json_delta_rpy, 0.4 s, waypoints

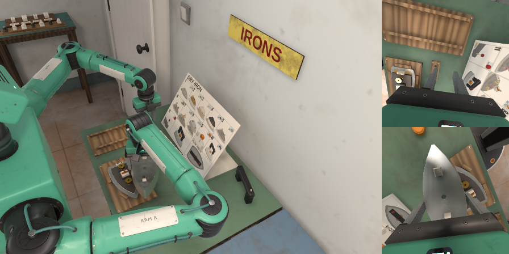R 433 19 115, 0 0 -100, -91 42 0, 101. L 549 234 138, 0 1 -100, 100 -2 0, 39. Base. Camera 201 -642 936, 41 62 -67, 85 -52 4

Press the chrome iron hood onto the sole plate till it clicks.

{"right": {"position": {"x": -52.6, "y": 67.3, "z": 0.0}, "rotation": {"roll": 0.3, "pitch": 0.2, "yaw": 22.3}, "grip": 0.80}, "left": {"position": {"x": -0.9, "y": -0.5, "z": 0.8}, "rotation": {"roll": 0.4, "pitch": -0.1, "yaw": 0.5}}, "base": {"forward": 0.0, "left": -0.1, "turn_left": 0.0}}
